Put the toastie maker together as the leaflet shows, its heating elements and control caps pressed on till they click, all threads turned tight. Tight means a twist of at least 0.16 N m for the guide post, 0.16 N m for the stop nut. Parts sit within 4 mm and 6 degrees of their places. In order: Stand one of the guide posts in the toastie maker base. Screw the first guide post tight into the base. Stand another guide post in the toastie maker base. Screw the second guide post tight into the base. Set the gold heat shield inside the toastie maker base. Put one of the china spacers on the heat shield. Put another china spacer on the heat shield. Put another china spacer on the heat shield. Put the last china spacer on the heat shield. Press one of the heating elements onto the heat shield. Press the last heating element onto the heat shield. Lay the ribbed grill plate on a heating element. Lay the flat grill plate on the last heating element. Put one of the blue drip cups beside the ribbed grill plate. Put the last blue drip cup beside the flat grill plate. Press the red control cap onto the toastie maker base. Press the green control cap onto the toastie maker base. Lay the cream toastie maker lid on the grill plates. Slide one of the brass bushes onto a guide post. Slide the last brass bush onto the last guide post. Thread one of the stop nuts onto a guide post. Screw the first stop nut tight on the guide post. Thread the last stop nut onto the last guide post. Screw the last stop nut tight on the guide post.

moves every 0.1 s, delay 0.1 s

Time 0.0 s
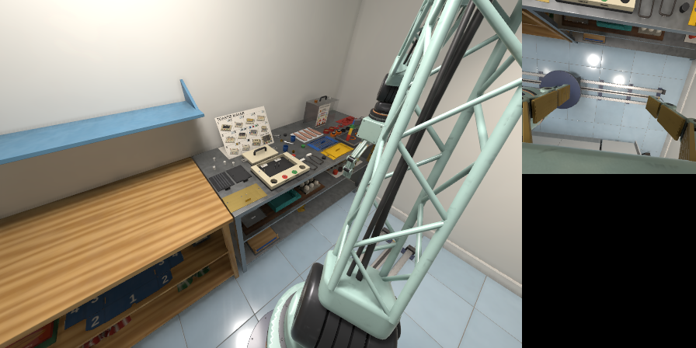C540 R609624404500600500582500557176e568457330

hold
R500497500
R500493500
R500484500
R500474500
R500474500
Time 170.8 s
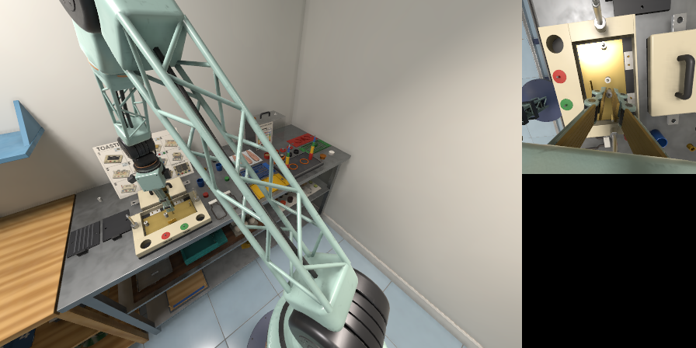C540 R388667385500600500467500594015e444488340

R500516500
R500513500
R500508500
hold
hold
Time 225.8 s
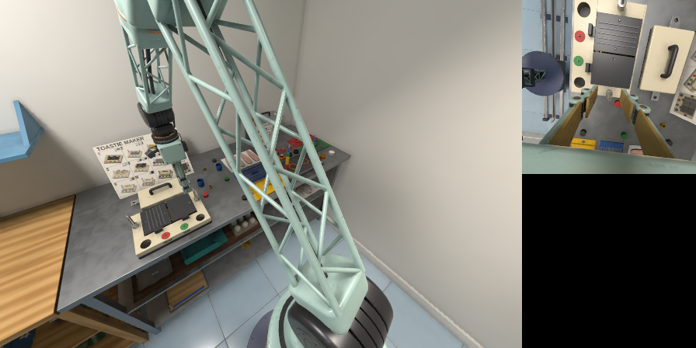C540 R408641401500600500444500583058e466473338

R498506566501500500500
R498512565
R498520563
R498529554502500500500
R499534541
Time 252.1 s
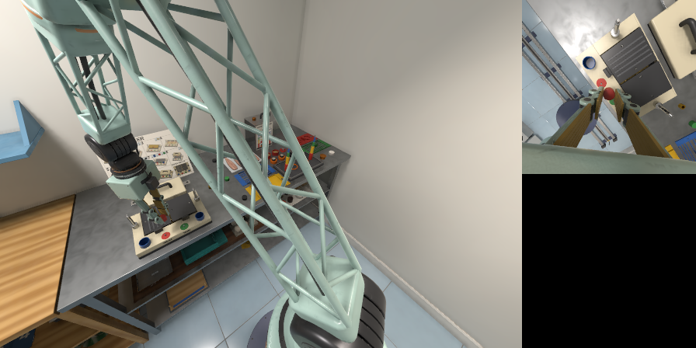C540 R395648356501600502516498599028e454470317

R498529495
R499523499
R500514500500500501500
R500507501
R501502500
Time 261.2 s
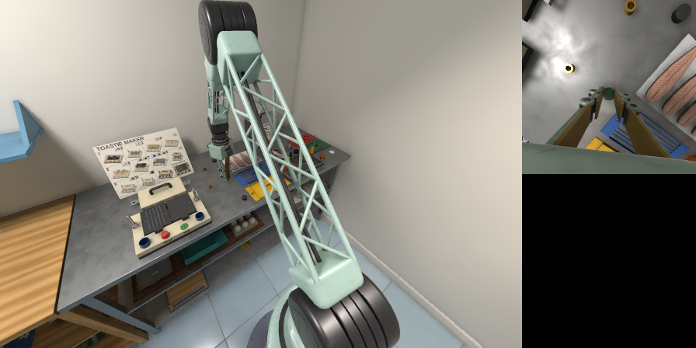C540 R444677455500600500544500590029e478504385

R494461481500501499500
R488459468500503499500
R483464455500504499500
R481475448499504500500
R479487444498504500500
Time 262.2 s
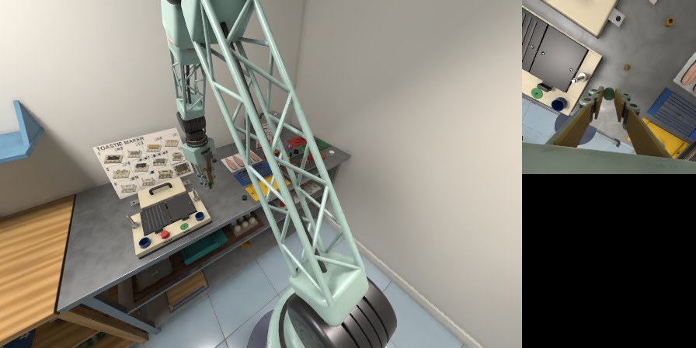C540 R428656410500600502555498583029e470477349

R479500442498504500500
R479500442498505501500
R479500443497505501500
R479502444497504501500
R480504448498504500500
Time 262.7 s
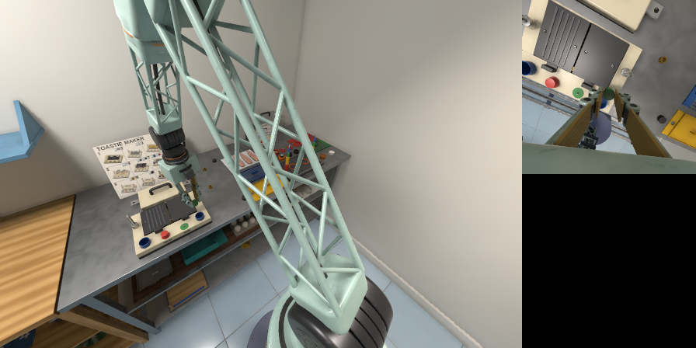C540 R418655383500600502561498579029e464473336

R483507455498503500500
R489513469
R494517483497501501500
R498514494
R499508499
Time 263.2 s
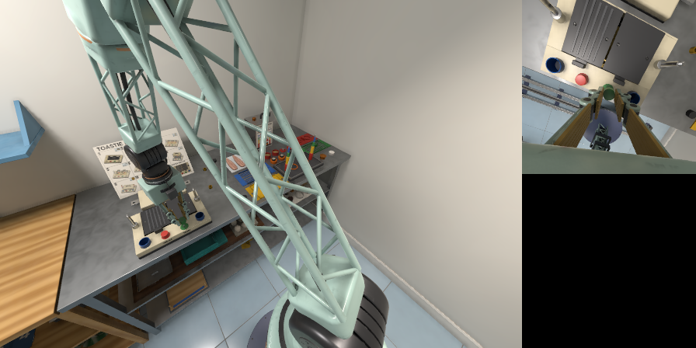C540 R410661363501600500565500576029e456474328

R500504501
hold
R500501500
hold
hold
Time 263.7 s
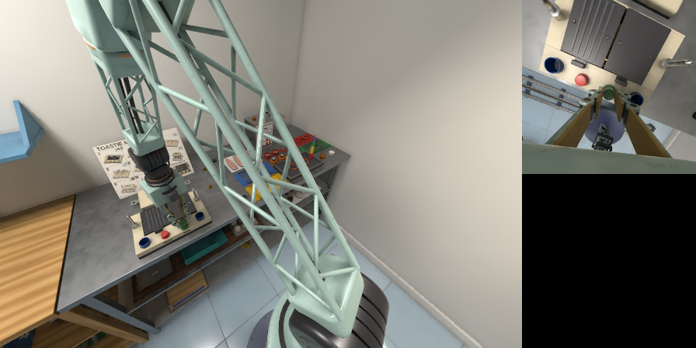C540 R410662363500600499565501576029e455474329

hold
R500501500
R500503500
R500506500
R500507500
R500507500
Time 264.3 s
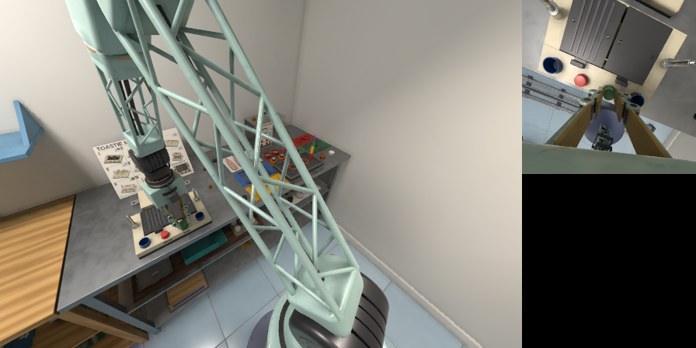C540 R410664363500600499565501576029e454475329

R500507500
R500510500501500500500
R500512500
R500511500
R500512500
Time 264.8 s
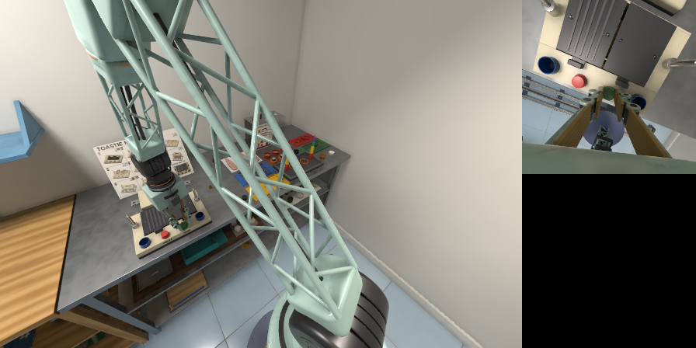C540 R410667363500600500565500576029e452477331

hold
hold
R500511500
R500509500
R500505500
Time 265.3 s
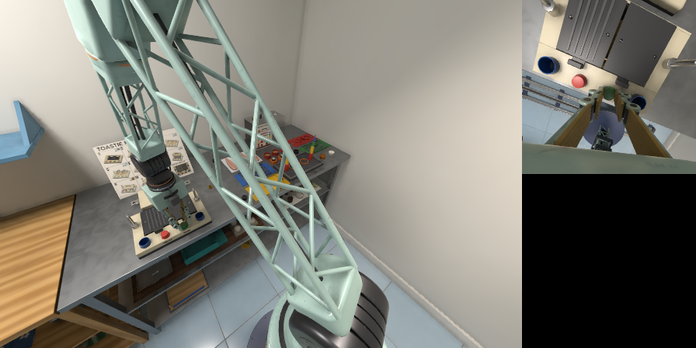C540 R410667363500600500565500576029e452477331

R500502500
R500500500
R500499500
hold
R500498500
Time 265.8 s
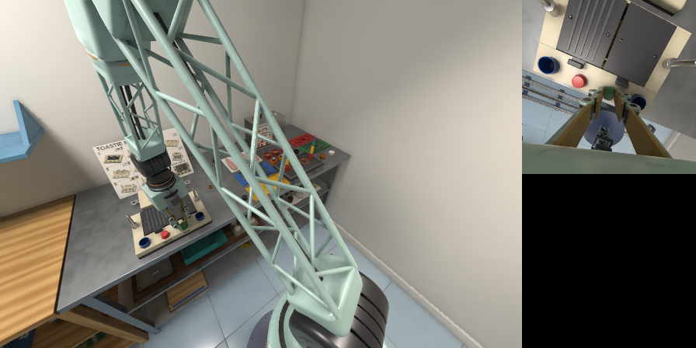C540 R410667363500600500565500576029e452477331

hold
hold
R500499500500500500510
hold
hold
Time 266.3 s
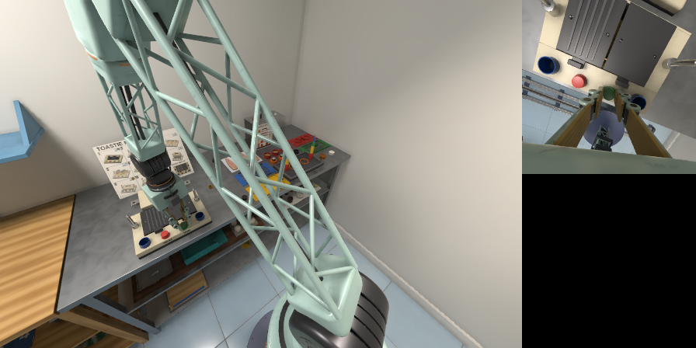C540 R410667363500600500565500576033e452477331

hold
R500501500
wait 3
R500495500
R500490500
R499482500
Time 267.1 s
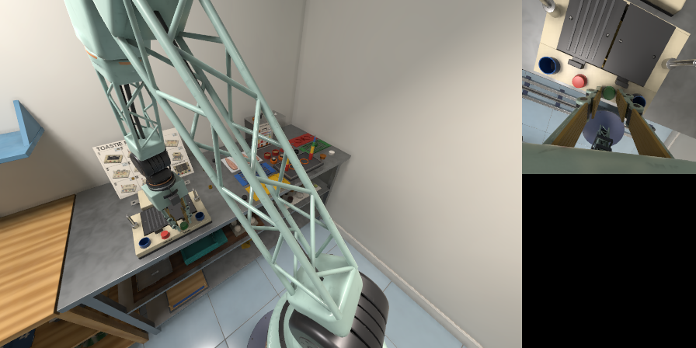C540 R410666363500600500565500576039e453477330

R496479504500498500500
R488483514500492500500
R478492525499485500500
R467498537499477499500
R461499545500472500500
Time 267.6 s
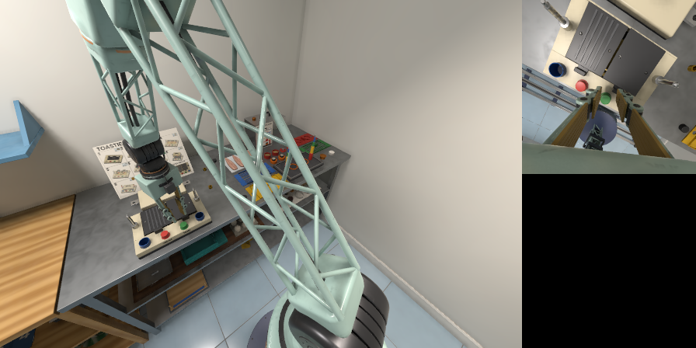C540 R404658370500600499552501585039e456474329

R457499549501470500500
R457499549501470501500
R456498549501470501500
R457498550502470502500
R456499550502470502500
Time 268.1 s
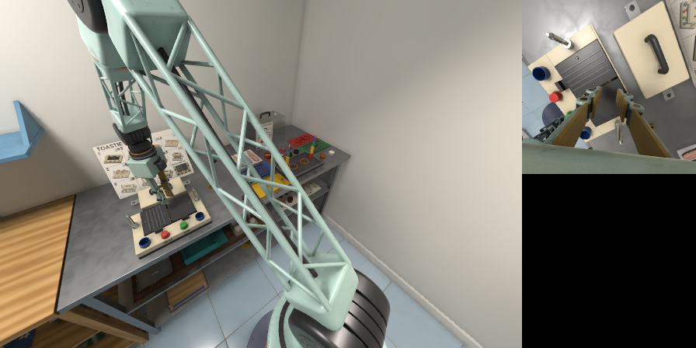C540 R381657396502600498500502600039e445488342

R457499549502470502500
R458499547502471502500
R462500543502473503500
R472503532502480503500
R482506521502488503500
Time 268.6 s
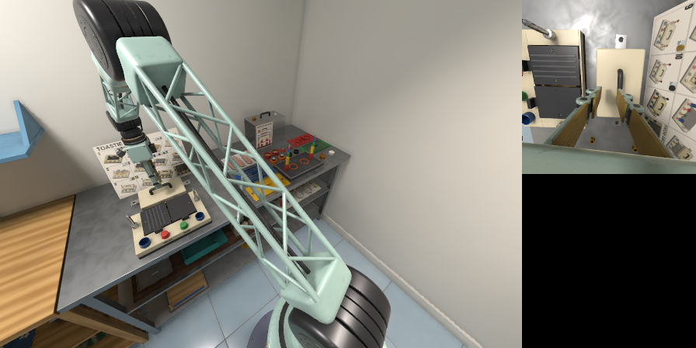C540 R361656420502600498450503587039e435507354

R491507509503495502500
R497507503
R500505500
hold
hold
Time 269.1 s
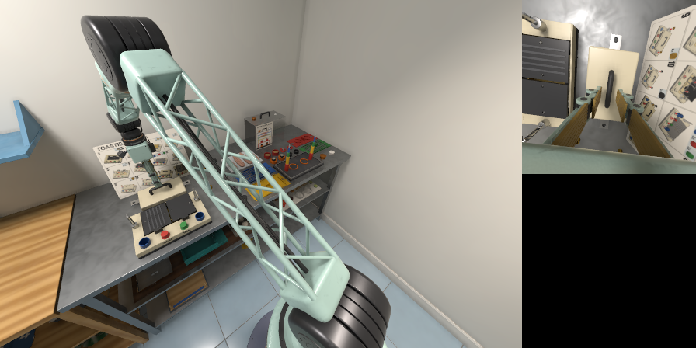C540 R358659423501600500444500583039e432512357

hold
hold
R500504499500500500495
R499509499
R499517500
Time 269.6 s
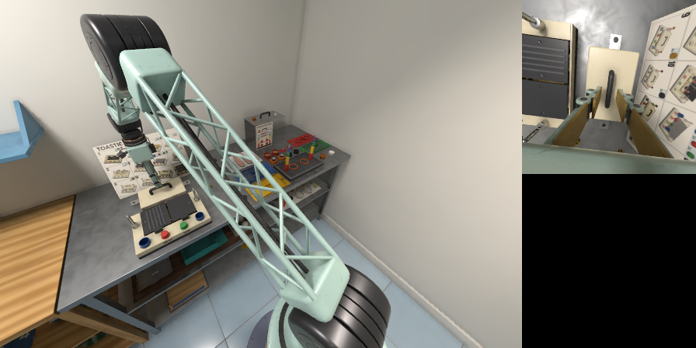C540 R358660423500600501444500583039e432512357

R499521500
R500518500500500501500
R500512500
hold
hold
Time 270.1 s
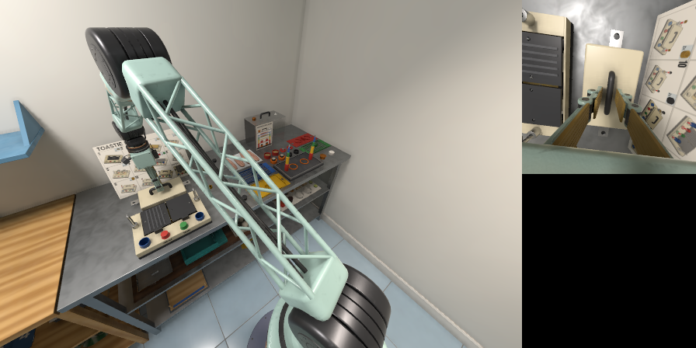C540 R357668423500600500444500583034e430516359

hold
R500500500500500500474
hold
hold
hold
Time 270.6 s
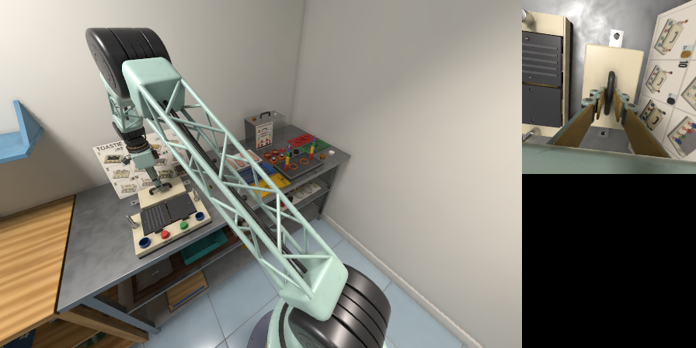C540 R357668423500600500444500583017e430516359

hold
hold
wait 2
R500496500
R500491500
R500477500
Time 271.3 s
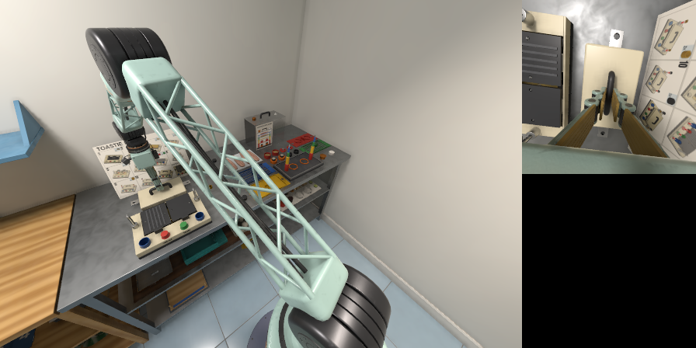C540 R357668423500600500444500583014e430516359

R501462499
R504450494
R509447486
R517450474
R525455464
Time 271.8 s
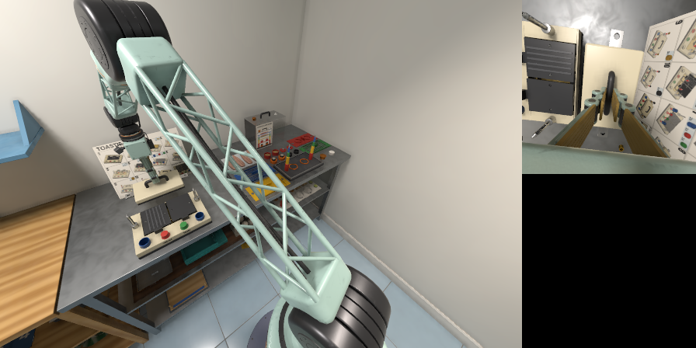C540 R359650420500600501444499583014e436505353

R529467458
R530478456
R529489457
R529493457
R528495459498499498500
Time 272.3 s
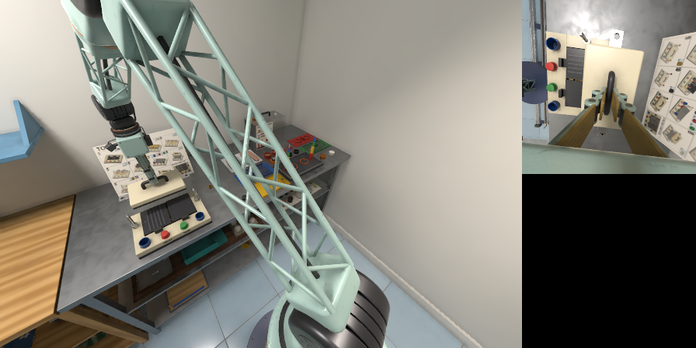C540 R373636400498600502445497583014e449482337

R526495463
R519498474
R511503485
R504507494
R500506498
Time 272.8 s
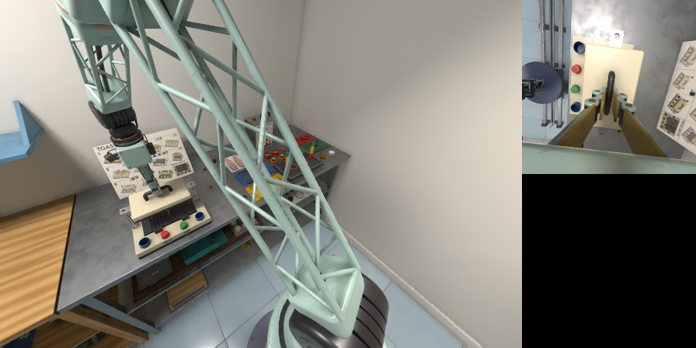C540 R384635383499600501444498583014e456473328

R499502500
hold
hold
hold
hold
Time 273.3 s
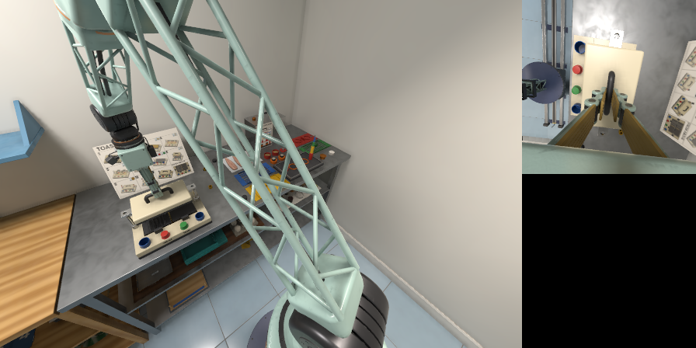C540 R384638383500600500444500583014e455475329

R501498499
R501499498
R501501498
R501502499
R500503499
R500504500
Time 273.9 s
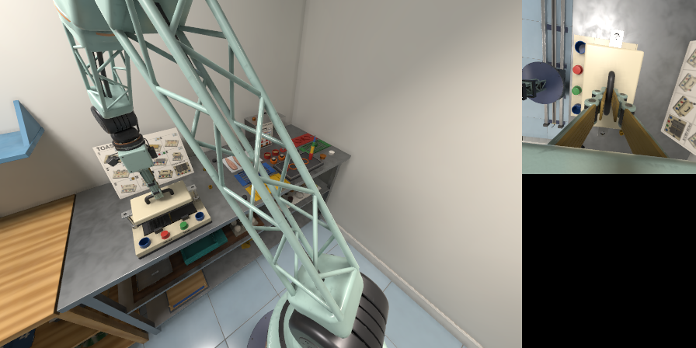C540 R385639382500600500444500583014e454475329

R500504500
R501504500
R501503499
R500504499
R500504500
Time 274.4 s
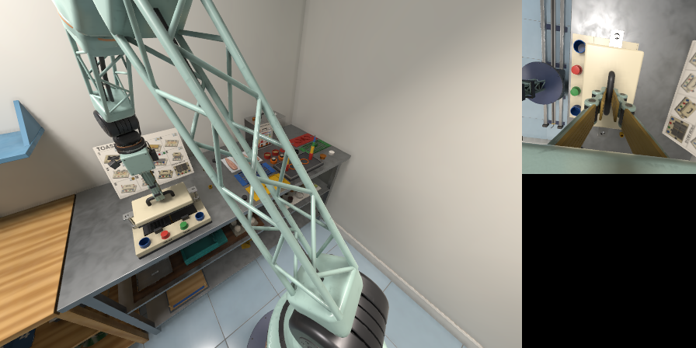C540 R385642382500600501444499583014e453476330

hold
hold
R500503500
R500502500
R500498500
R500493500
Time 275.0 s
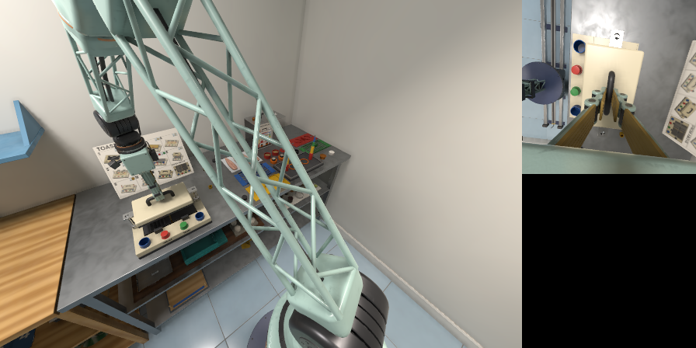C540 R385642382500600500444500583014e453476330

R500488500
R500486500
R500489500
R500493500
hold
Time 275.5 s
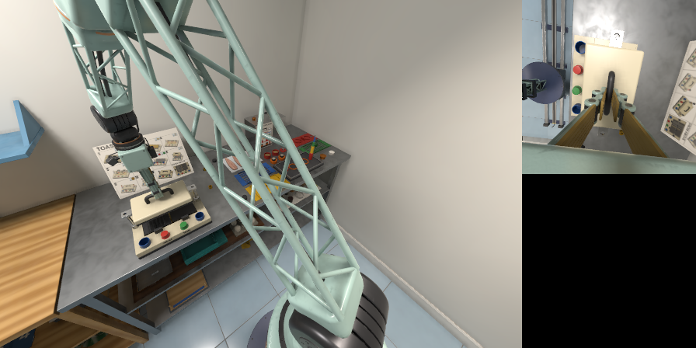C540 R385638382500600500444500583014e455474328

hold
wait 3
R500498499
R500500499
R500502499
R500503500499500499500
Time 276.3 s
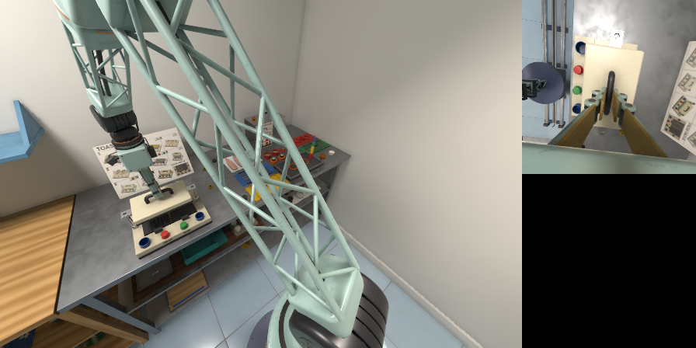C540 R385638382500600500444500583014e454475328

R500503500
R500504500500500500500
R500505499
R501504500
R501502500
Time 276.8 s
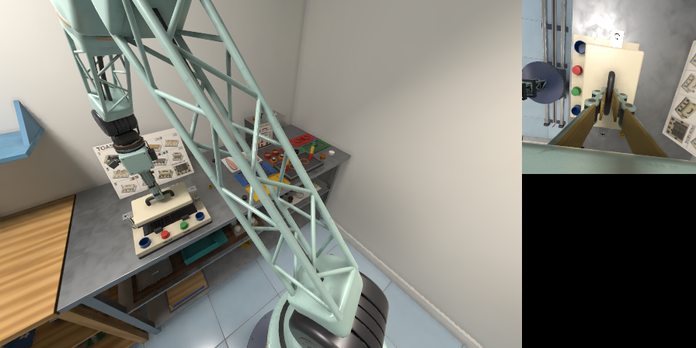C540 R385641382500600500444500583014e453476329

R500503500
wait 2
R501502500
R501500500
R500498500
R500497500
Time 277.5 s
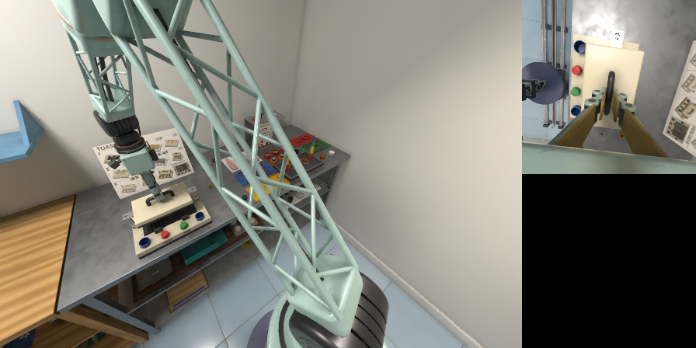C540 R385642382500600500444500583014e453476330

R500497501
R499497502
R499497502
R499497501
R500499501
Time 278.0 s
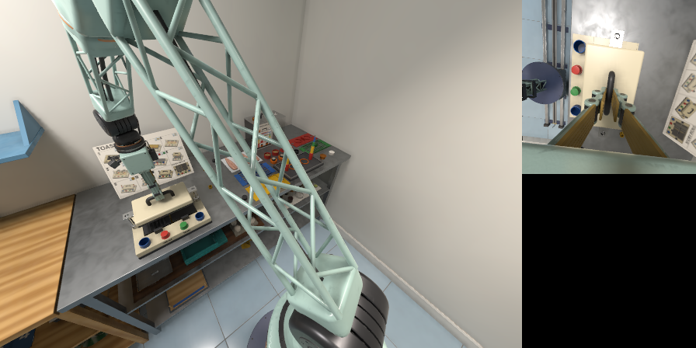C540 R384641383501600500444501583014e453476330

R500501500
R500502500
R500501500
hold
hold
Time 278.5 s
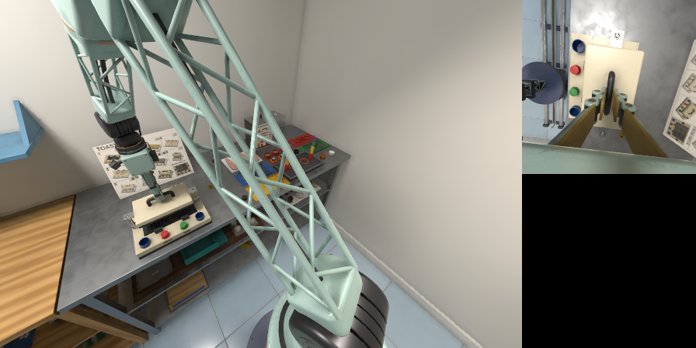C540 R384643383500600500444500583014e452477331

hold
R500499499
R500503499
R500509500
R500514500
R500517500
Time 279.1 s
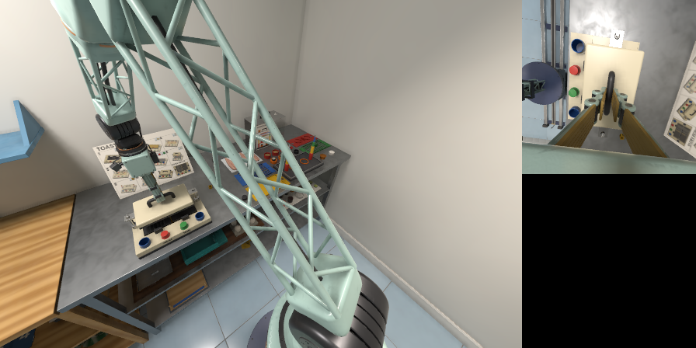C540 R384646383500600500444500583014e451478331

R501516500
R501511500
R500505500
hold
R500498500
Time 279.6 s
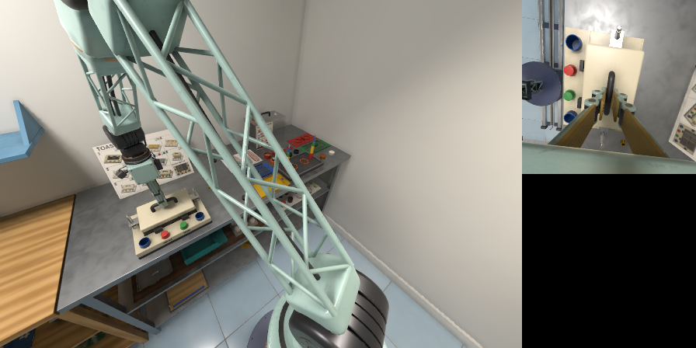C540 R384654383500600500444500583014e447482334

hold
hold
R500499500500500500512
hold
R500499500
hold
